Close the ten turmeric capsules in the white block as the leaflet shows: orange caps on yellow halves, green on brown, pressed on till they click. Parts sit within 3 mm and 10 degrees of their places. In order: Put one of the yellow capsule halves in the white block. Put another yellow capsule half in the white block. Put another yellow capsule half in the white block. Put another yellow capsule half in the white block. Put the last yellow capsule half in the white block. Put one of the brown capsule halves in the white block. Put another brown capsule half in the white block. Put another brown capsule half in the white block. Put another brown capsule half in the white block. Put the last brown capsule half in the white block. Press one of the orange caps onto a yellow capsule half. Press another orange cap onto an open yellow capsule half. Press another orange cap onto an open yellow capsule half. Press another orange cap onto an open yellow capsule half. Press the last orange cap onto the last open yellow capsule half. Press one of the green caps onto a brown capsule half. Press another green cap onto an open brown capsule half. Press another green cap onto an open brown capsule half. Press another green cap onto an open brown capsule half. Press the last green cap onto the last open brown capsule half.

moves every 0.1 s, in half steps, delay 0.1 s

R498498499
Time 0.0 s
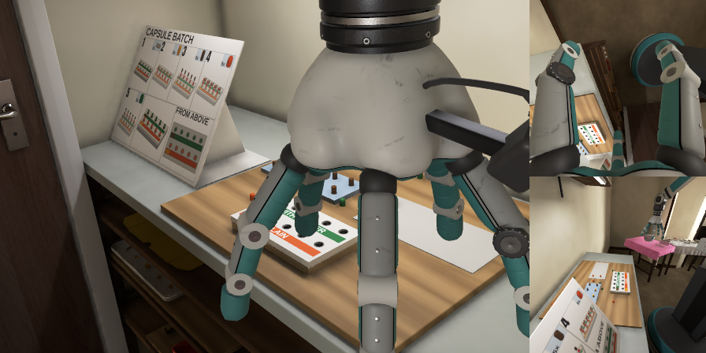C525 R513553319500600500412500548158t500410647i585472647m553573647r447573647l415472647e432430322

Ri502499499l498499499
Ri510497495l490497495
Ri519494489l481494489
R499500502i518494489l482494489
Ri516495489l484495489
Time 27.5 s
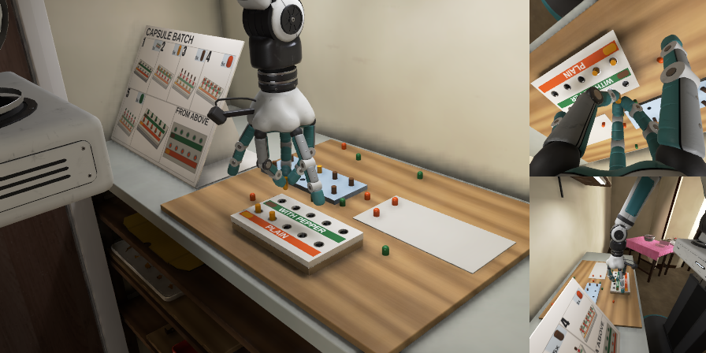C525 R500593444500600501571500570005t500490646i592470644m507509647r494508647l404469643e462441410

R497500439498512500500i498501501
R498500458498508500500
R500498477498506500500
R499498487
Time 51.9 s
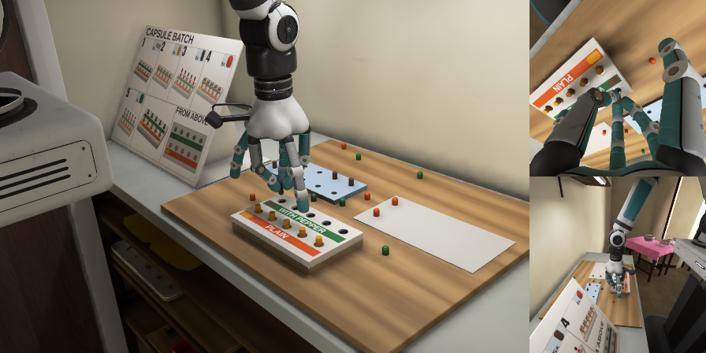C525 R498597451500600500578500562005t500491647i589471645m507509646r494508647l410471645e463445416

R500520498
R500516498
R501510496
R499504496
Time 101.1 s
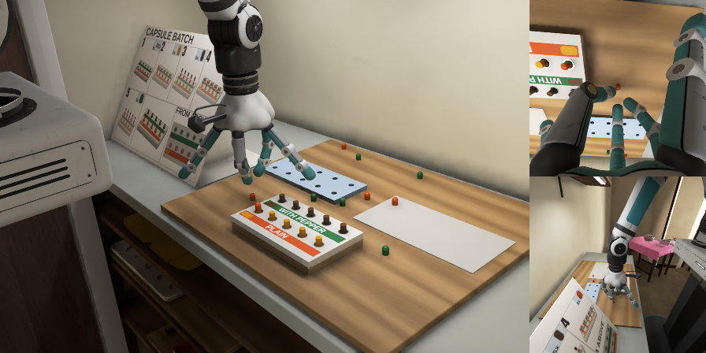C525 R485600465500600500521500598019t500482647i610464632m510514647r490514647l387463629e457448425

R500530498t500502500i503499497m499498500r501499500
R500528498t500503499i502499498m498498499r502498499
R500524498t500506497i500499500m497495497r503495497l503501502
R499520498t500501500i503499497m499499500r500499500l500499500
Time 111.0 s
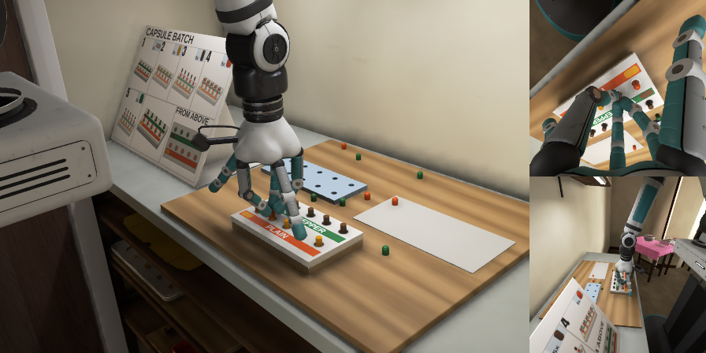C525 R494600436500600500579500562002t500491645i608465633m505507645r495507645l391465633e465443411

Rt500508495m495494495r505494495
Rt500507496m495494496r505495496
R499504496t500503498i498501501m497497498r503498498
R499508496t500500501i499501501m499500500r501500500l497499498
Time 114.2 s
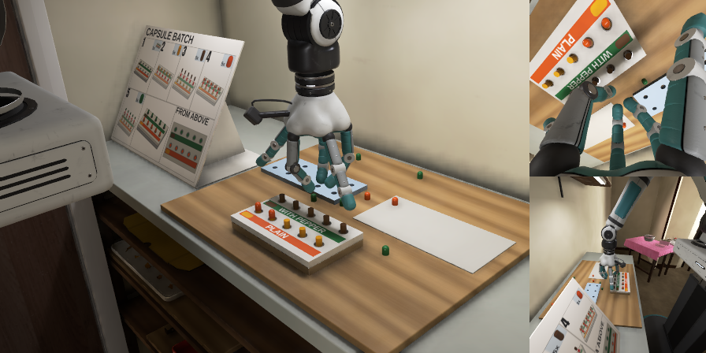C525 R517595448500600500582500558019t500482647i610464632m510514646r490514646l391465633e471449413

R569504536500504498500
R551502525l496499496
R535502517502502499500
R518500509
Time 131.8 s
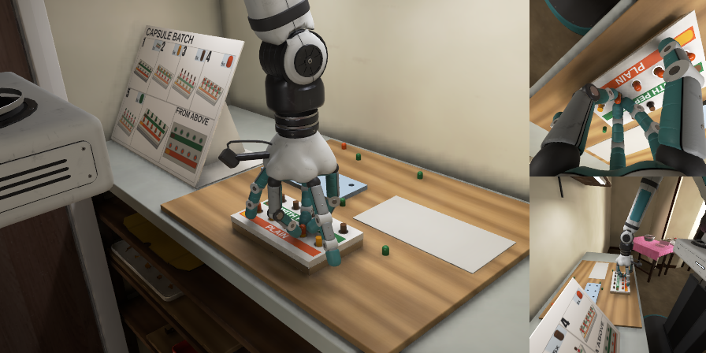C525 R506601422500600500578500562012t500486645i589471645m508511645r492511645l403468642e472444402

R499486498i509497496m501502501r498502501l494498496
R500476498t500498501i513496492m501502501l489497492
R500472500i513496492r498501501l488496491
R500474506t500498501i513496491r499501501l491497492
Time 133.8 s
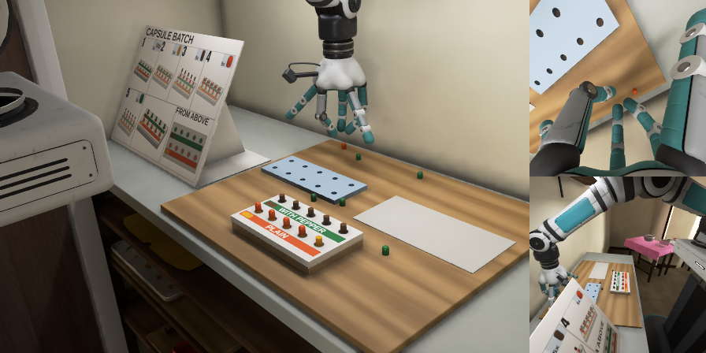C525 R532596514500600499578501562019t500482646i613463629m510514646r490514647l387463629e475491442

R508500525
R504498509
R502498500500502500500
R500498498
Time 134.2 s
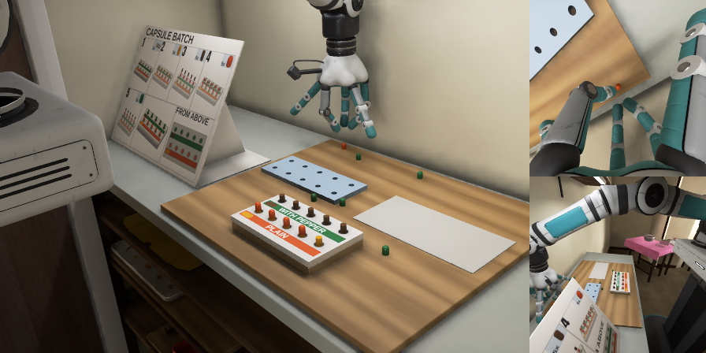C525 R533597519500600500578500562019t500482646i613463629m510514646r490514647l387463629e475496443

hold
hold
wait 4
R499496496
hold
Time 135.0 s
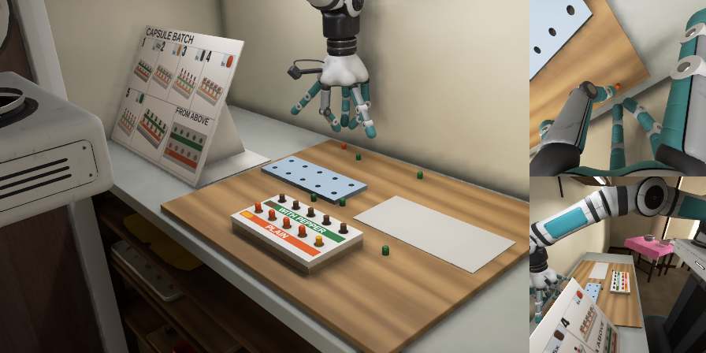C525 R533597519500600500579500561019t500482646i613463629m510514646r490514647l387463629e475497444

hold
hold
R501510496
R501524496
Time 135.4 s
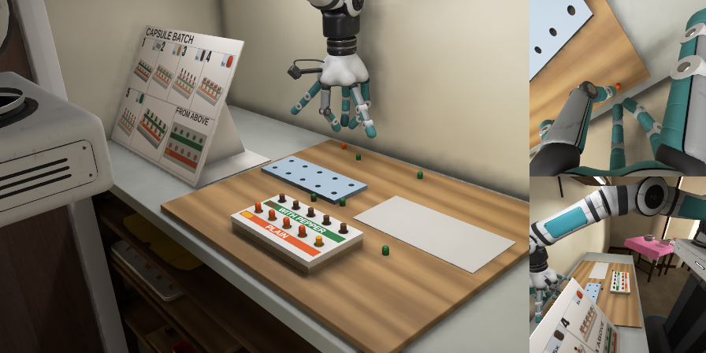C525 R533598519500600500579500561019t500482646i613463629m510514646r490514647l387463629e475498444

R501532496
R500530498t500501500m500499500r501499500
R499528496t500502499r501499499
R499524496t500505498i498501502m498497498r503496498l502501502
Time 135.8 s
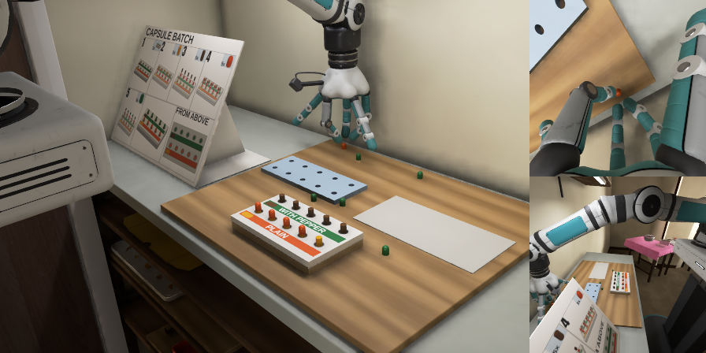C525 R534604519500600500579501561018t500483646i613463629m510514646r490514647l387463629e475502444

R499518496t500500501i500501500m500501500r500500501l500500499
R499510498t500501499i499500501m499499499r501498499l501500500
R499504496t500499501i501500499m501501501r500501501l499500499
R499502496t500503500m498498501r502497500
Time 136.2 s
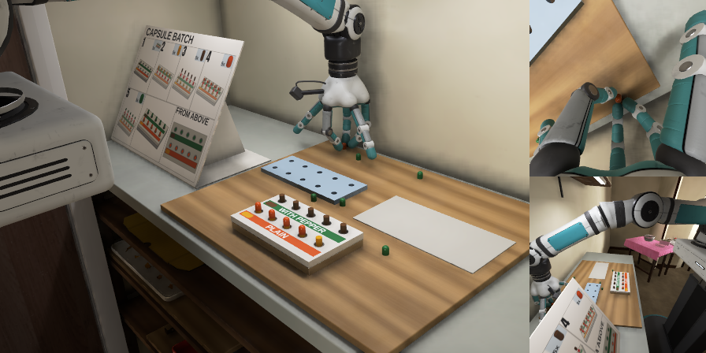C525 R534608519500600500579500561014t500485645i613463629m509513645r491512646l388464630e476506444

Rt500503501
R499500496500498500500t500504501m498497501r502497501
Rt500504500i502499498m497496500r503496500
R497502495500500500500t500500499m498497500r503496500
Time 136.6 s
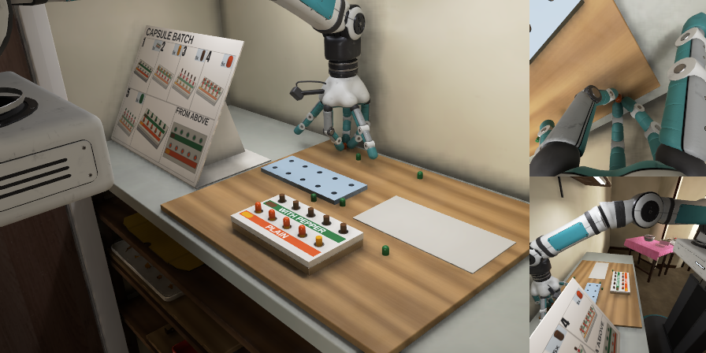C525 R534608519500600500578500562010t500487647i611464631m509511647r492510647l387464629e476506444

Rt500503499m498498499r502498499
Rt500506497i500500499m496496497r503496497l502500502
Rt500510495i496501503m495494495r505494495l506502505
Rt500510494i493502506m494493494r505493494
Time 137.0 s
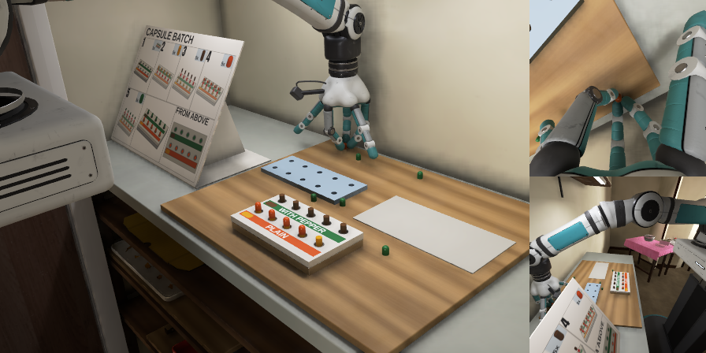C525 R534608519500600500579500562008t500488647i611464631m508510647r493509647l388464630e476506444

Rt500509495i494502505l506502505
R497498495i496501503l506502505
R497492495i497501502r505494496l506502505
R497476495l506502504
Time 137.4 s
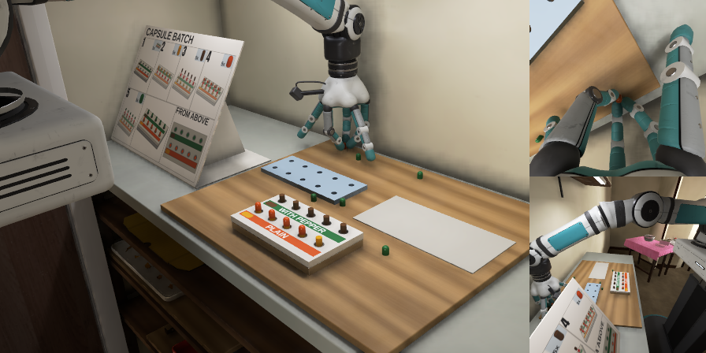C525 R534608519500600500579500562007t500489646i601467639m508510646r493508646l396466637e476506444

R498460493m495493496l506502504
R495446478i502500499l506502504
R492442457r506495496l506502504
R486448433
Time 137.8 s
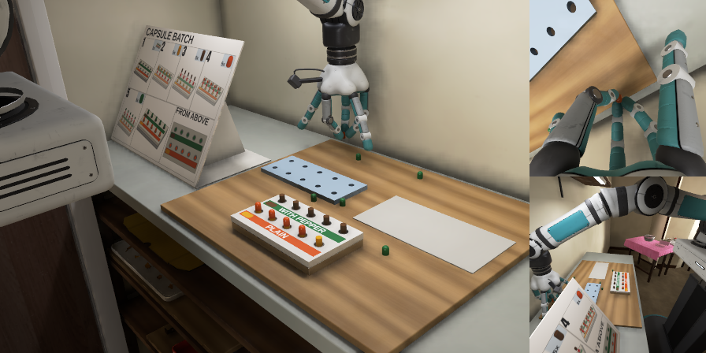C525 R533598514500600500579500562007t500489646i598468641m508510647r493509646l404469642e475491442

R481462413
R478472400
R475484385
R472494371m494492495r505494496
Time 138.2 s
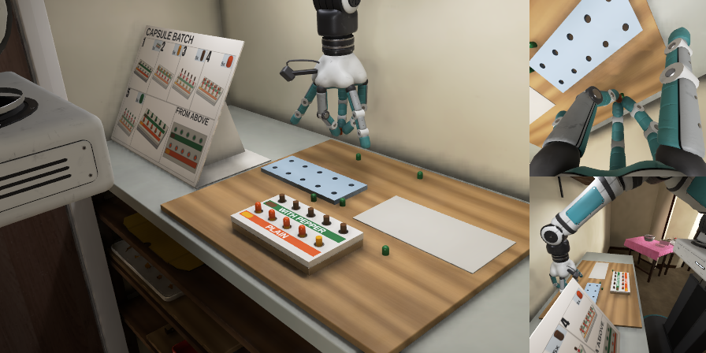C525 R529592497500600500579499562007t500489646i600468640m508510647r494509646l406470644e473473435

R470498365
R469498362
R469498360
R469498362
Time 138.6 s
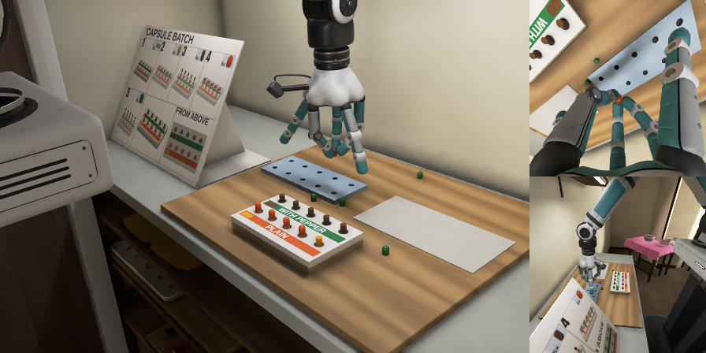C525 R522592464500600501579499562007t500489646i600468640m508510647r494509646l406470644e471452418

R471498363
R470500365
R472500371
R474498382
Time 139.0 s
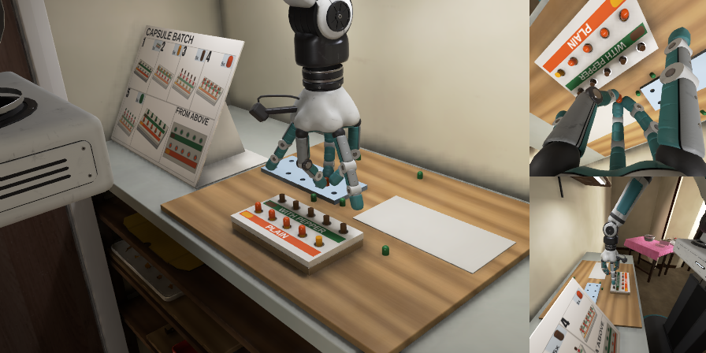C525 R515592435500600501579499562007t500489646i600468640m509510647r494509646l406470644e469443405

R478498400
R483498419
R487500443m493492495
R491500463
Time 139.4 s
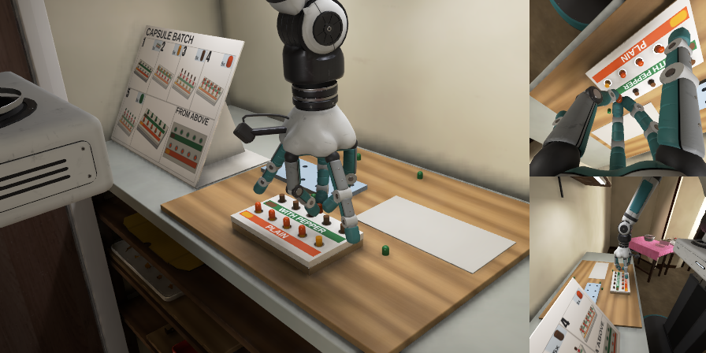C525 R512592418500600500579500562007t500489646i600468640m509510647r494509646l406470644e468440398

R495500480
R497498489
hold
hold
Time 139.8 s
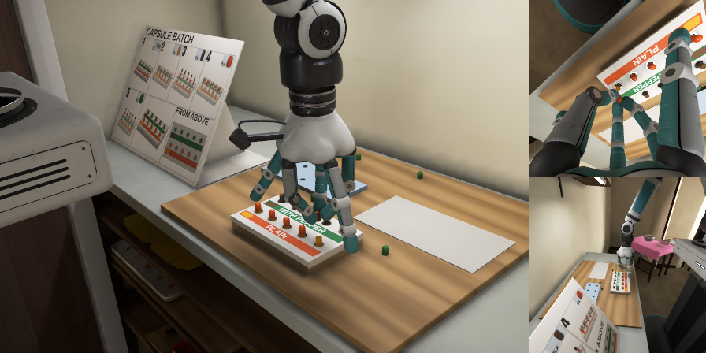C525 R511592414500600500579500562007t500489646i600468640m508510647r494509646l406470644e468439395

hold
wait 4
R500500500
hold
Rt501508496m493492494r505495497
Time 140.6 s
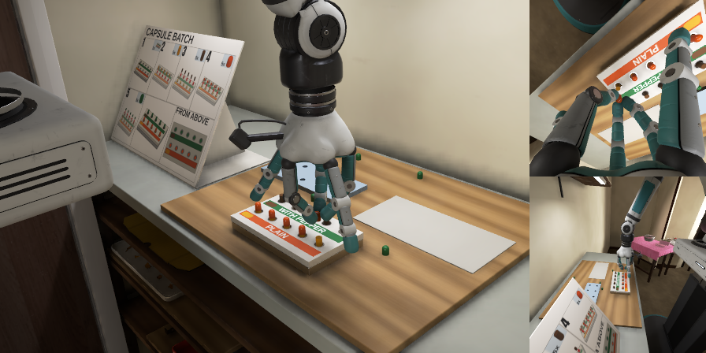C525 R511592414500600500579500562007t500489646i600468640m508510647r494509646l406470644e468439395

hold
hold
R499508498
R500518498
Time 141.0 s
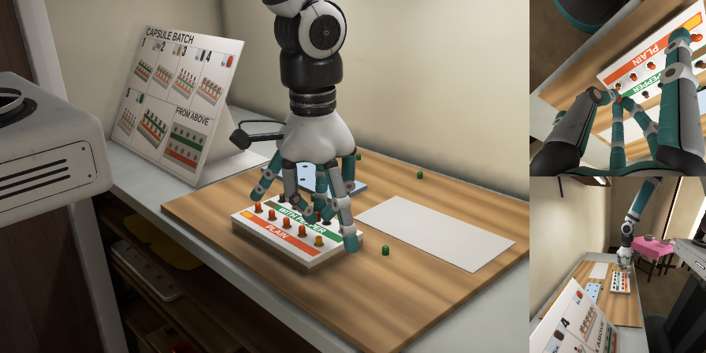C525 R511592414500600500579500562007t500489647i600468640m508510647r494509647l406470644e468439395

R501524496
R501524496
R499522498
R499520498
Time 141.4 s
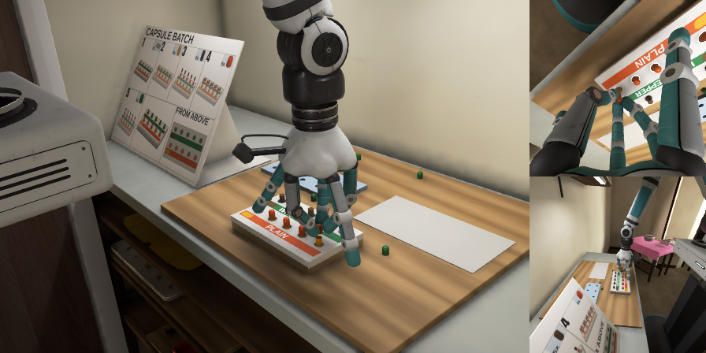C525 R511598414500600500579500562007t500489647i600468640m508510647r494509647l406470644e472442397

R499514498
R499508498
hold
R498500500
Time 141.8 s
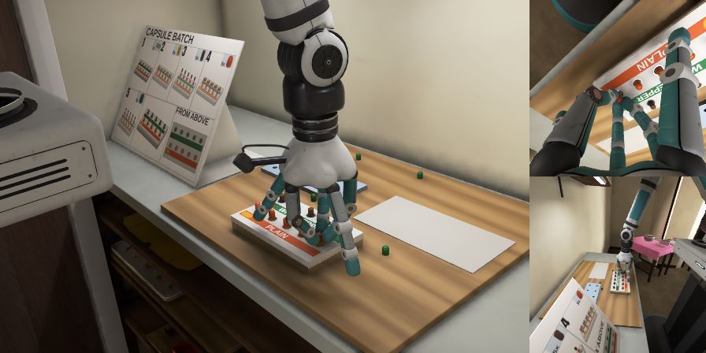C525 R511601414500600500579500562007t500489647i600468640m508510647r494509647l406470644e474444398

hold
hold
hold
R499504498t501511494m493490493r506492495l499499499
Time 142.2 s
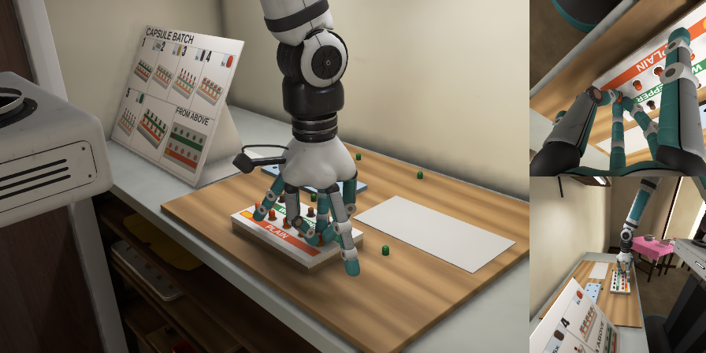C525 R511601414500600500579500562007t500489647i600468640m508510647r494509647l406470644e474444398

R499508498t501519488i502499499m489484488r510486490l498499498
R500508498t501524482i501499499m485480483r513482485l499499499
R499508498t501524482r514483485l501501500
R499510498m485480483l503501502
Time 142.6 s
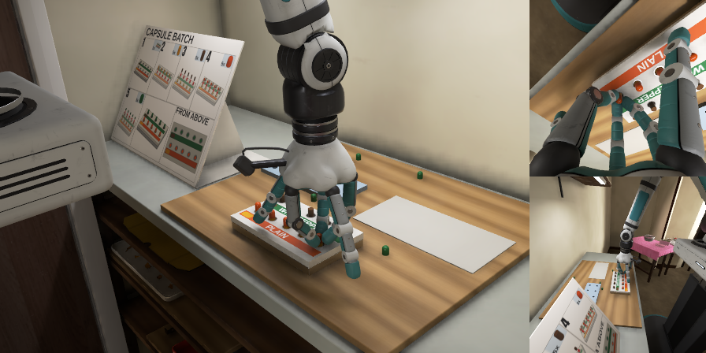C525 R511602414500600500579500562005t500490646i600468640m508510646r493507646l405469643e475445398

R499512498t501523483i501500499m485480482l504501502
R499514498t501523484l504501502
R498516500t501523484l502501501
Rt500524482i503499498m486482485r514483485l502501501
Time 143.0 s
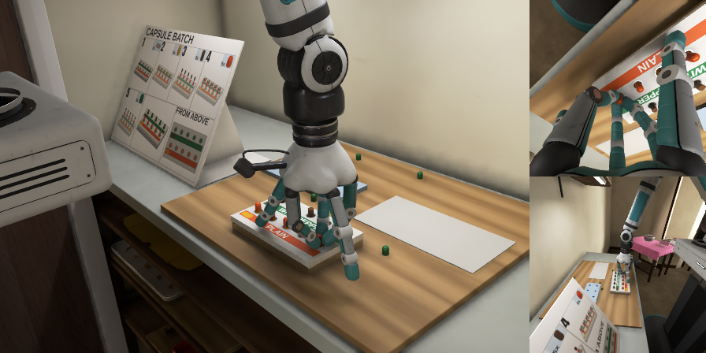C525 R511602414500600500579500562005t500490646i596469642m508509646r494507646l409470645e476446398

hold
hold
R499506498t500513492i501500499m492490493r507491493
R499500498t500500501i499500501m500499500r501500500l499500500
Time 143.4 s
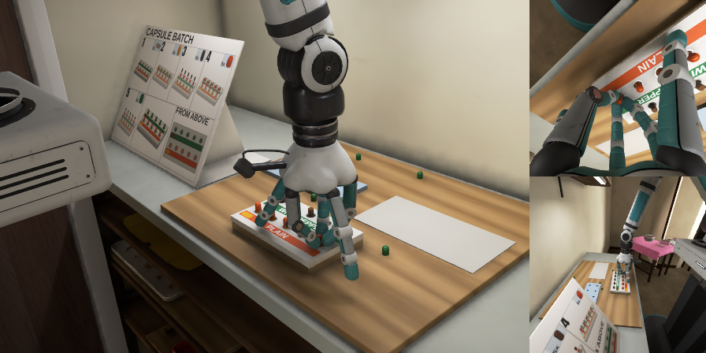C525 R511602414500600500579500562005t500490646i598468642m508510646r494507646l411471645e476446398

R498496500t500499500m501500500r500501500
R498496500
R499496498t500500498m500501499r500500499
R499496498t500499499i501500499r499501499l499499499
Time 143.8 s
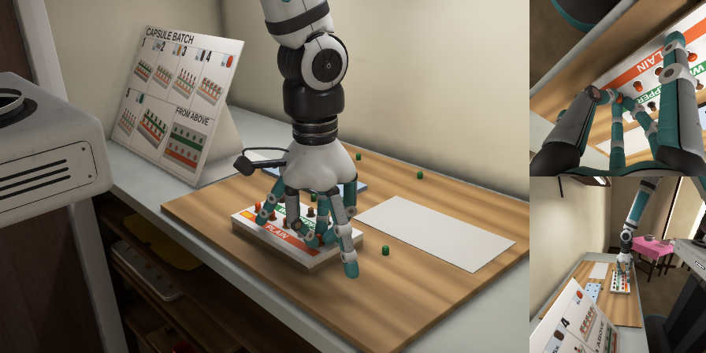C525 R511602414500600500579500562010t500487646i596469642m509511646r493509646l409471645e475445398

R499494498t500496499i502499499m502504499r497504499l498499498
R499494498t500496500r497504500
R499486498i503499498m502503500l496499498
R499478498i508497494m500501501r499503501l489497493
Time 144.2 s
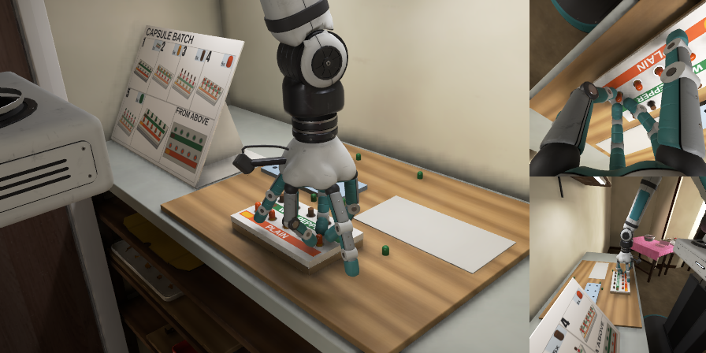C525 R511601414500600500579500562017t500484646i598468641m511514645r490512645l408470644e474444398

R498472500t500499501i508497494l487496492
R500472498i508498494l487496491
R511482499500506500500i507498494l490497492
R523494500500512500500l492497494
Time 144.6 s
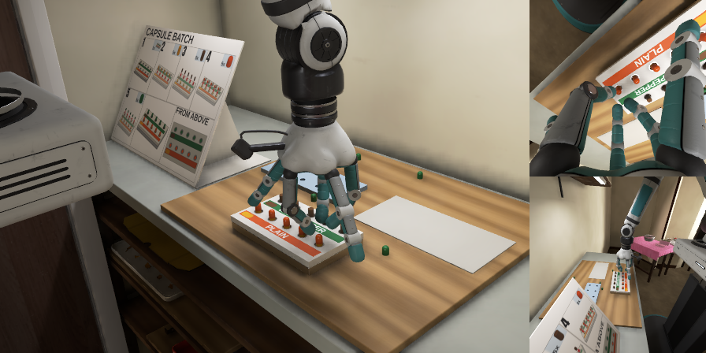C525 R512595414500600500580500560019t500482647i607465634m511514646r490514646l393465634e471441396

R548504500500526500500
R570506499502536500500i504499496l497499497
R577506499502540500500
R568504499500538500500l499500499
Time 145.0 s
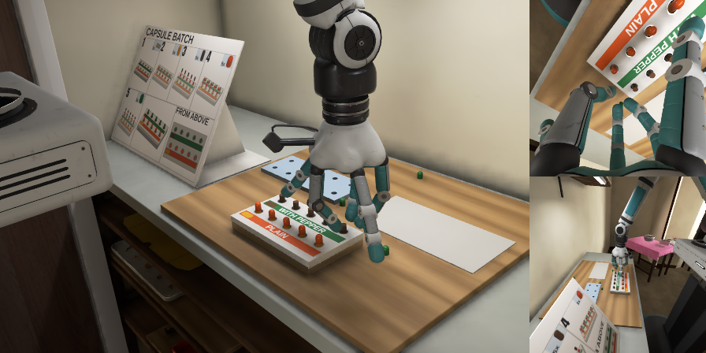C525 R523596414500600500590500543019t500482647i608465633m511514646r490514646l388464630e475444396

R554502499500530498500
R537502499500520498500
R521500499500512500500
R509500498
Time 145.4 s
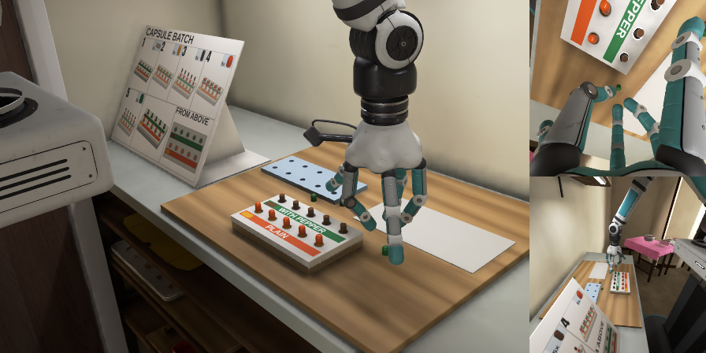C525 R534597414499600500597500523019t500482647i608465634m511514646r490514646l387464629e481449395

hold
R500498498
hold
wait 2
R498512500
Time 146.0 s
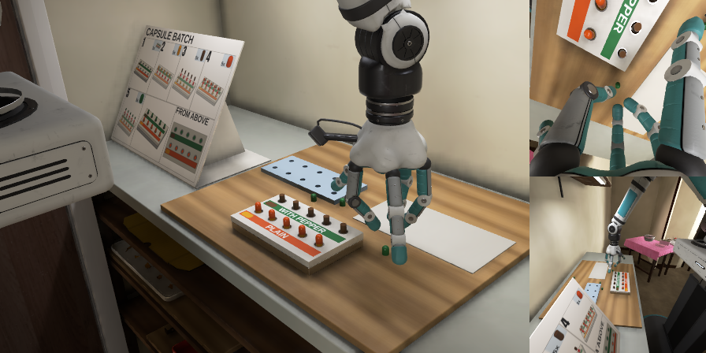C525 R535597414500600500597500523019t500482647i608465634m511514646r490514646l387464629e481450395

R498526500
R498532500
R500530498500502498500t500502500i505498495r501500501
R499528498t500502499r501500500
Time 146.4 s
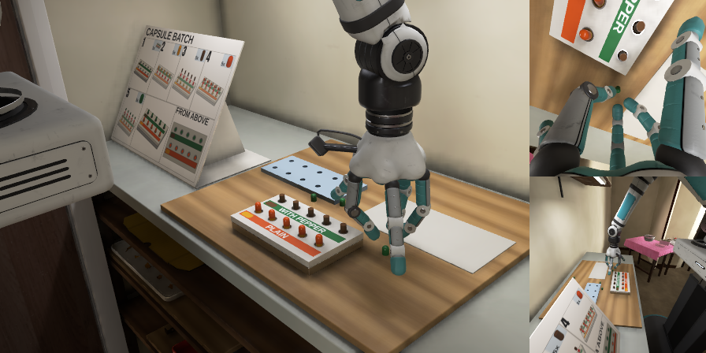C525 R535602415500600500597500523019t500482647i608465634m511514646r490514646l387464629e485454397

R499526498t500505497i503499497m498497498r502497498l503501503
R498520500t500501500i504499496m499498500r501498500l500499500
R498512500t500501500i503499497m499499500r501498500l500500501
R498506500t500498502i504499496m501501501r499501501l499500499
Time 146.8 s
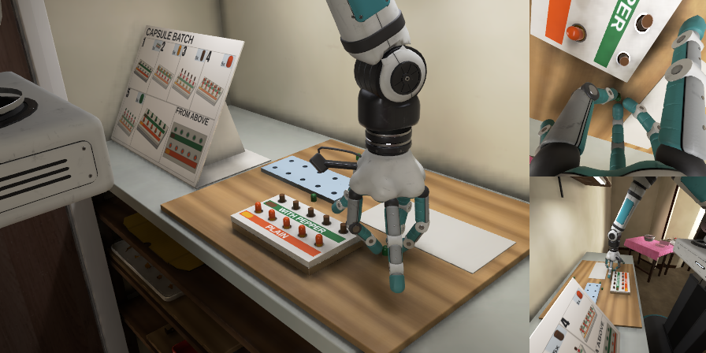C525 R535607414500600500597500522014t500486645i608465633m509513645r491512646l388464630e487456397

Rt500502501m499499501r501498500
Rt500504501m498497501r502497501
hold
Rt500506500m496495500r503496500
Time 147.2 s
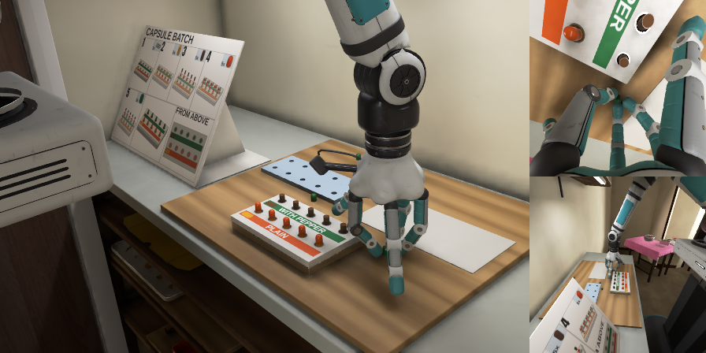C525 R535608415500600500597500522013t500486647i608465633m509513647r492511647l390465632e487457397

R499504498t500502499m496494499r501499499
Rm497496499
Rt500506496m497496497r503495497
Rt500510495i501499499m496496496r505494497l499499499
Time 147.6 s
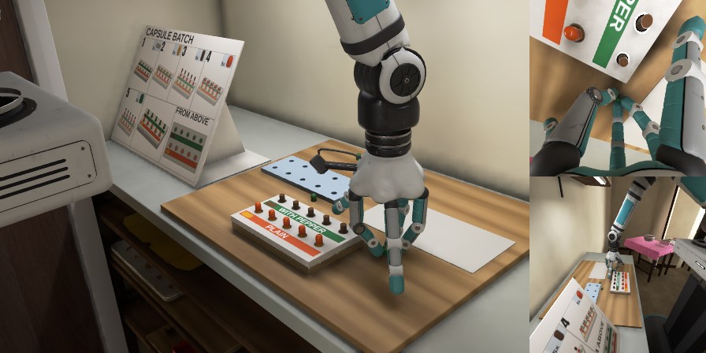C525 R535608415500600501597500522009t500487648i608465633m507510648r493510647l391465633e487457397

Rt500513494i498500502m495494495r506492496l503501502
Ri495501504l505502504
R497500497t500511494i495502504m495493495r505492495l506502505
R497494497t500510494i495502504l503501502
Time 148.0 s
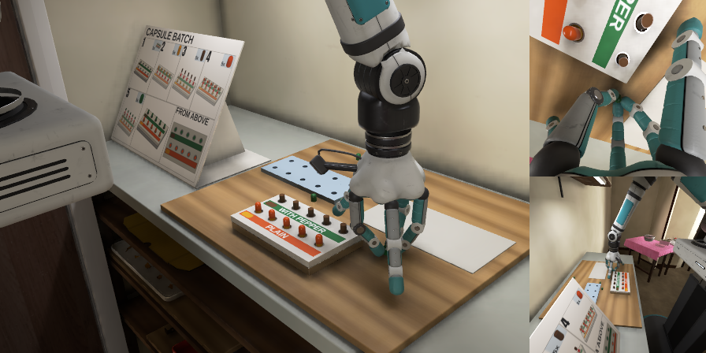C525 R535608415500600501597500522007t500489647i606465635m507510647r494510647l396466637e487457397

R497480497i496502503l501500501
R496462501500498500500
R482448514500494500500i498501501l503501502
R465442532500488500500i497501502l502501501
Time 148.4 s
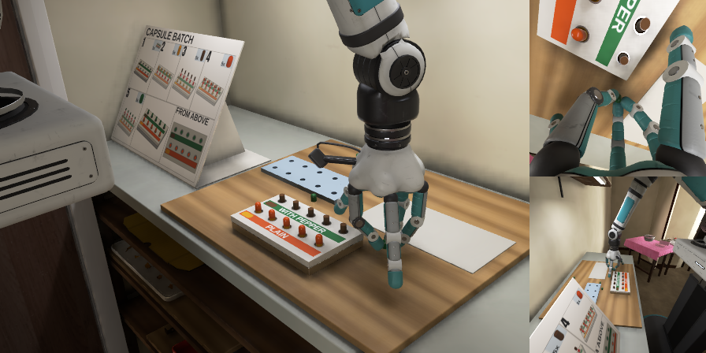C525 R534602415500600500597500523007t500489647i600468640m507510647r494510647l399467639e483452397

R435448562500478500500i496501502r504491495
R410458587500470500500i496501503l502501501
R400476596500466500500l504501502
R402490593500468502500i498501501m495493496l505501503
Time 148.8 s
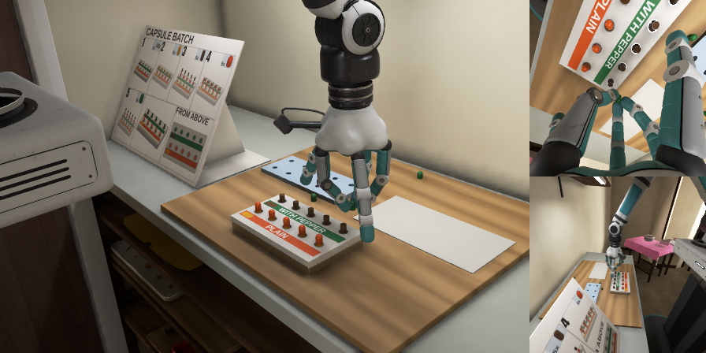C525 R519592430501600500591499541007t500489647i597469642m507510647r493509647l402469641e470443404

R416498580500472502500i502499498r505492495l505501502
R430500567500476500500
R447500548502482500500i499500500l503501501
R465498532501488502500i496501502l503501502
